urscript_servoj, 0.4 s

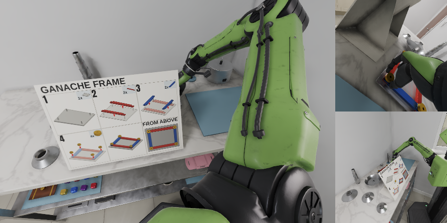R joints -45 127 83 52 70, 479 -391 39, 0 0 -100, 34 94 0, 11, tips 1 29 125, 29 64 126, 7 44 70, -10 42 62. Torso joints 599. Base. Head -38 48. Camera 112 -49 492, 53 -41 -74, -62 -79 0
servoj([-0.7865, 2.2092, 1.4478, 0.9022, 1.2304])
rq_move(227)
set_thumb([0.001, 0.029, 0.125])
set_index([0.029, 0.064, 0.126])
set_middle([0.007, 0.044, 0.070])
set_ring([-0.010, 0.042, 0.062])
set_torso([0.599])
set_base([0.000, 0.000, 0.0000])
set_head([-0.6627, 0.8394])

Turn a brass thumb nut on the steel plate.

servoj([-0.7859, 2.2089, 1.4486, 0.9015, 1.2303])
rq_move(236)
set_thumb([0.016, 0.034, 0.123])
set_index([0.016, 0.059, 0.124])
set_base([0.000, 0.000, -0.0002])
